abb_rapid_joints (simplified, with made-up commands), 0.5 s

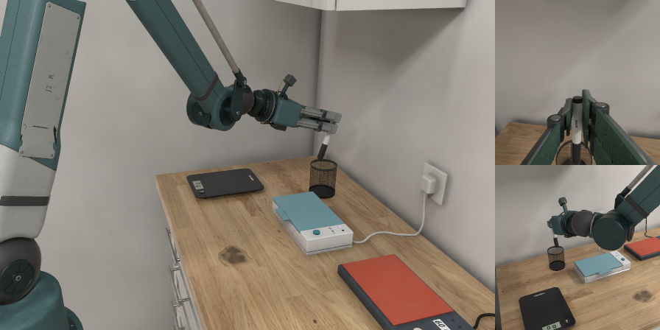R joints -38 23 141 -58 36 -117, 851 453 234, 94 10 -32, 11 -99 0, 15. Torso joints 171. Camera 225 -733 656, 28 88 -39, 95 -30 0
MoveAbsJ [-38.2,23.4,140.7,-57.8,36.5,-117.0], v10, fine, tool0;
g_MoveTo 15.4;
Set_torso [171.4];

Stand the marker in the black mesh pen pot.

MoveAbsJ [-37.7,24.4,142.0,-56.9,33.0,-118.8], v30, fine, tool0;
g_MoveTo 0.0;
